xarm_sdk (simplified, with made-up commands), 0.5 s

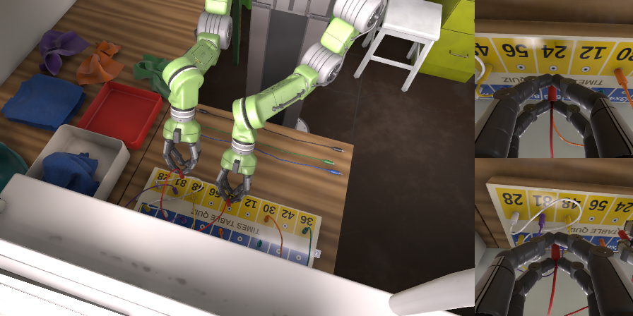R 566 -151 161, 46 5 -89, -11 99 0, 0, tips 18 -5 147, 18 7 147, -18 11 147, -18 -7 147. L 584 1 106, 52 -1 -86, 0 100 -1, 0, tips 18 3 148, 18 -8 148, -18 -11 147, -18 7 147. Base. Camera 911 99 942, -46 -13 -88, -30 95 2
right.set_servo_cartesian([566.5, -151.1, 161.0, -180.0, 27.7, -173.8])
right.set_gripper_position(0)
right.move_thumb(18.3, -5.2, 147.2)
right.move_index(18.4, 6.8, 147.2)
right.move_middle(-18.4, 11.4, 147.5)
right.move_ring(-18.4, -6.5, 147.0)
left.set_servo_cartesian([584.4, 0.5, 105.8, -179.5, 31.1, -179.8])
left.set_gripper_position(0)
left.move_thumb(18.3, 3.2, 147.8)
left.move_index(18.4, -8.3, 147.8)
left.move_middle(-18.4, -11.3, 146.5)
left.move_ring(-18.4, 7.0, 146.5)
base.move(0.0, 0.0, 0.0)

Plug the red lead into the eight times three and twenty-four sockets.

right.set_servo_cartesian([566.4, -151.0, 161.1, -180.0, 27.7, -173.8])
right.set_gripper_position(3)
right.move_thumb(18.3, 0.1, 145.2)
right.move_index(18.4, -0.2, 144.4)
right.move_middle(-18.4, 4.7, 144.6)
right.move_ring(-18.4, -0.4, 144.4)
left.set_servo_cartesian([583.8, 1.4, 88.3, -179.8, 28.7, -180.4])
left.move_thumb(18.3, -2.6, 145.0)
left.move_index(18.4, 1.0, 143.9)
left.move_middle(-18.4, -5.6, 144.0)
left.move_ring(-18.4, 1.9, 144.5)
base.move(-0.2, 0.0, 0.0)
